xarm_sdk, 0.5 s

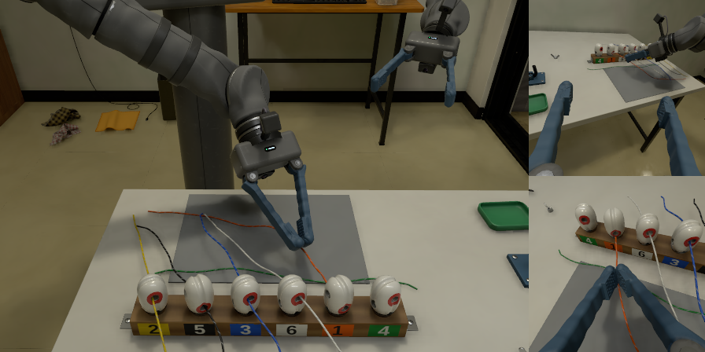R 671 33 61, 77 15 -62, 19 -98 0, 0. L 444 334 161, 68 -68 -27, -71 -71 0, 124. Camera 1130 -154 520, -79 23 -57, 28 96 0
right.set_servo_cartesian([671.0, 33.1, 60.8, 179.7, -51.9, 11.1])
right.set_gripper_position(0)
left.set_servo_cartesian([444.2, 334.3, 160.9, -179.6, -74.2, -45.3])
left.set_gripper_position(850)

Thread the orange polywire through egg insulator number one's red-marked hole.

right.set_servo_cartesian([679.3, 34.3, 58.7, 179.8, -51.9, 11.1])
left.set_servo_cartesian([444.2, 334.3, 160.9, -179.5, -74.2, -45.4])
